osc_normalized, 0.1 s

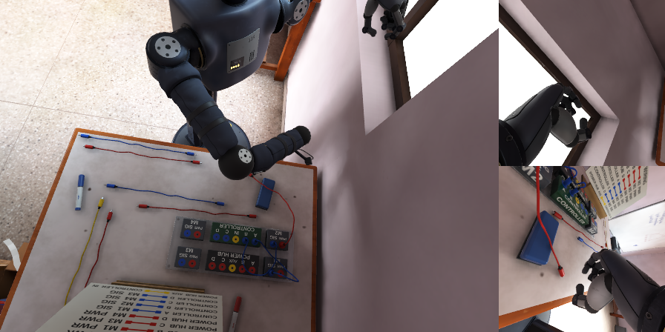R 369 -72 86, -42 -11 -90, 23 -97 1, 12, tips 17 28 106, 18 66 108, 6 44 75, -10 40 66, -21 39 60. L 386 213 587, 50 0 -87, -87 0 -50, 12, tips 17 -28 106, 17 -66 108, 6 -43 74, -10 -40 66, -21 -39 60. Base. Camera 552 -450 1044, -19 34 -92, 62 77 16

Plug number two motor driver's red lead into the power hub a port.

[0.007, -0.043, -0.077, 0.002, 0.052, -0.058, 0.73, 0.000, 0.000, 0.000, 0.000, 0.000, 0.000, 0.000, 0.000, 0.000, 0.000, 0.000, 0.000, 0.000, 0.000, 0.000, 0.000, 0.000, 0.000, 0.000, 0.000, 0.000, 0.75, 0.000, 0.000, 0.000, 0.000, 0.000, 0.000, 0.000, 0.000, 0.000, 0.000, 0.000, 0.000, 0.000, 0.000, 0.000, 0.000, 0.000, 0.000]
